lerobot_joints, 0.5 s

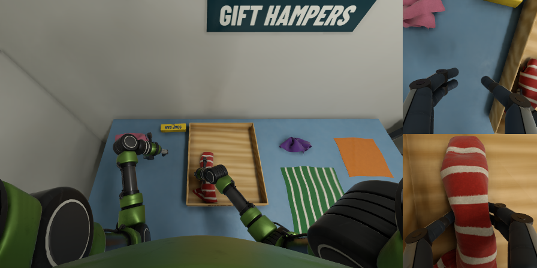R joints -33 -13 90 24 -49 104, 382 -30 38, 31 -14 -94, 0 -99 15, 45, tips 0 -31 145, 12 30 146, -12 32 146. L joints 14 -9 109 43 -95 85, 438 229 173, 17 -1 -99, 13 -99 3, 40, tips 0 29 146, 12 -28 147, -12 -28 147. Torso joints 805. Base. Head 0 60. Camera 99 1 993, 50 0 -87, 0 -100 0
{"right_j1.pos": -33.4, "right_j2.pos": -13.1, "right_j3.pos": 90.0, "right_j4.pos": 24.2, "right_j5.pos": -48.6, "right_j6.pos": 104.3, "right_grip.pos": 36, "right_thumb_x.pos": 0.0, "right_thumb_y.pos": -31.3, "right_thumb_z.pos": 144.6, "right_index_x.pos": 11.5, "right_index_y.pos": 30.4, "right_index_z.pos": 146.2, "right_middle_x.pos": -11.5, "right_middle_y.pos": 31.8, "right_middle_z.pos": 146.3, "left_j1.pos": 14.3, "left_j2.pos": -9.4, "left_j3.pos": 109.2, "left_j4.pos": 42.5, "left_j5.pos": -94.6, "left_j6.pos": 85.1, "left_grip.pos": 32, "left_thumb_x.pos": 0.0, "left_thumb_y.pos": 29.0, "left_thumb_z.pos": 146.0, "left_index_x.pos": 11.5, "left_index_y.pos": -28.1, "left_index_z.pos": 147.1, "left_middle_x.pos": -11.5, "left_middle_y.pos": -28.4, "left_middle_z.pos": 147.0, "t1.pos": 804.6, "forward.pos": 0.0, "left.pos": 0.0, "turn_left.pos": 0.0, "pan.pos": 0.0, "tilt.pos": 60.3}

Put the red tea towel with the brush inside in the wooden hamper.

{"right_j1.pos": -34.1, "right_j2.pos": -12.5, "right_j3.pos": 88.3, "right_j4.pos": 31.9, "right_j5.pos": -44.7, "right_j6.pos": 100.7, "right_grip.pos": 24, "right_thumb_x.pos": 0.0, "right_thumb_y.pos": -14.8, "right_thumb_z.pos": 140.3, "right_index_x.pos": 11.5, "right_index_y.pos": 16.8, "right_index_z.pos": 143.2, "right_middle_x.pos": -11.5, "right_middle_y.pos": 18.5, "right_middle_z.pos": 143.5, "left_j1.pos": 14.3, "left_j2.pos": -9.4, "left_j3.pos": 109.2, "left_j4.pos": 42.5, "left_j5.pos": -94.6, "left_j6.pos": 85.0, "left_grip.pos": 32, "left_thumb_x.pos": 0.0, "left_thumb_y.pos": 28.5, "left_thumb_z.pos": 146.0, "left_index_x.pos": 11.5, "left_index_y.pos": -28.2, "left_index_z.pos": 147.0, "left_middle_x.pos": -11.5, "left_middle_y.pos": -29.0, "left_middle_z.pos": 147.0, "t1.pos": 804.6, "forward.pos": 0.2, "left.pos": -0.1, "turn_left.pos": 0.0, "pan.pos": -0.1, "tilt.pos": 60.2}
